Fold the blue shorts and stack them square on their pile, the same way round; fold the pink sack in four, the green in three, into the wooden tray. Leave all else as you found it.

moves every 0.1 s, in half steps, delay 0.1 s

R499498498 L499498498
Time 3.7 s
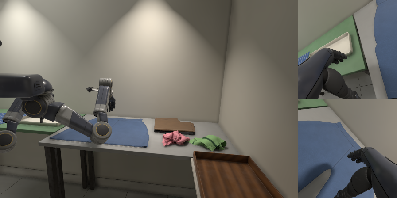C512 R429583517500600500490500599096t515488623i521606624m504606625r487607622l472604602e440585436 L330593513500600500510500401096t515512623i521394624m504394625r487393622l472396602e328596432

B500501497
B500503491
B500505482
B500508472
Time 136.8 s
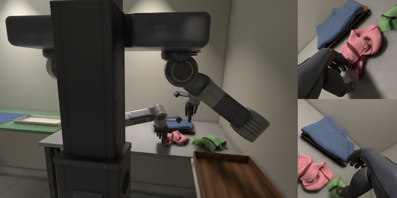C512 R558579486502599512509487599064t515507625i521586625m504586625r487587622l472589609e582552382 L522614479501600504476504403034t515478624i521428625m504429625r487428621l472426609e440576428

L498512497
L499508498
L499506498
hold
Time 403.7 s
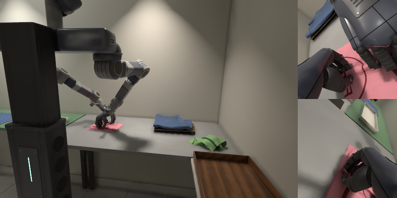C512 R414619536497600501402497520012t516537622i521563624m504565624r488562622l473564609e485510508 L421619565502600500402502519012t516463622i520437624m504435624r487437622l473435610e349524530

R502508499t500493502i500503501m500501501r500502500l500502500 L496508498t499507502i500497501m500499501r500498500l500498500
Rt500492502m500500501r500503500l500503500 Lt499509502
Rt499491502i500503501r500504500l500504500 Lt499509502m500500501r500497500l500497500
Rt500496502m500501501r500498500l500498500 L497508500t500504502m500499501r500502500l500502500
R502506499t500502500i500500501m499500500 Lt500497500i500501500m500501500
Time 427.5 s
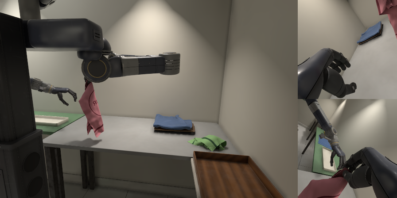C512 R410529494458587525426451545000t516548621i521560625m504557624r488554622l473556609e519501431 L364570532543588519419547466041t515481624i521425626m504425625r487425622l472423610e275509459

hold
hold
hold
hold
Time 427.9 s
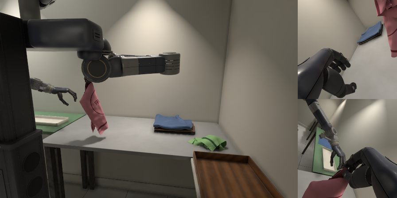C512 R410529494458587525426451545000t516548621i521560625m504557624r488554622l473556609e519501431 L364570532543588519419547466041t515481624i521425626m504425625r487425622l472423610e275509459

hold
hold
hold
hold
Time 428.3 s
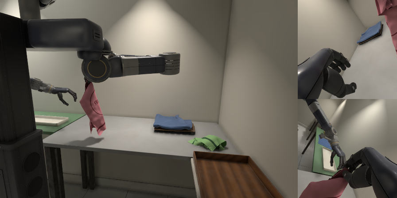C512 R410529494458587525426451545000t516548621i521560625m504557624r488554622l473556609e519501431 L364570532543588519419547466041t515481624i521425626m504425625r487425622l472423610e275509459

hold
hold
hold
hold
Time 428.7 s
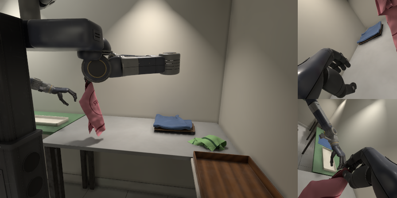C512 R410529494458587525426451545000t516548621i521560625m504557624r488554622l473556609e519501431 L364570532543588519419547466041t515481624i521425626m504425625r487425622l472423610e275509459

hold
hold
hold
hold
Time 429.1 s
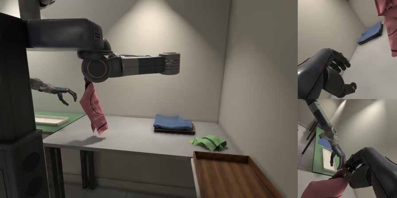C512 R410529494458587525426451545000t516548621i521560625m504557624r488554622l473556609e519501431 L364570532543588519419547466041t515481624i521425626m504425625r487425622l472423610e275509459

hold
hold
hold
hold
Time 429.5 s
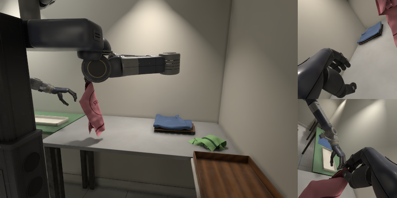C512 R410529494458587525426451545000t516548621i521560625m504557624r488554622l473556609e519501431 L364570532543588519419547466041t515481624i521425626m504425625r487425622l472423610e275509459

hold
hold
hold
hold
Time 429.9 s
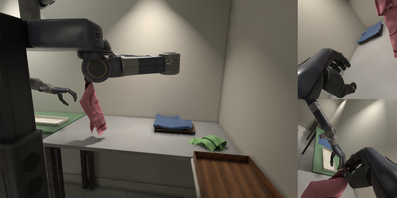C512 R410529494458587525426451545000t516548621i521560625m504557624r488554622l473556609e519501431 L364570532543588519419547466041t515481624i521425626m504425625r487425622l472423610e275509459

hold
hold
hold
hold
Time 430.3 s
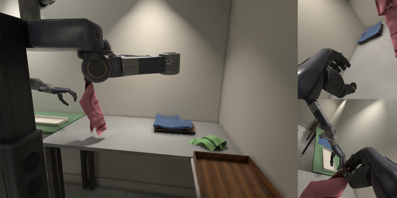C512 R410529494458587525426451545000t516548621i521560625m504557624r488554622l473556609e519501431 L364570532543588519419547466041t515481624i521425626m504425625r487425622l472423610e275509459

hold
hold
hold
hold
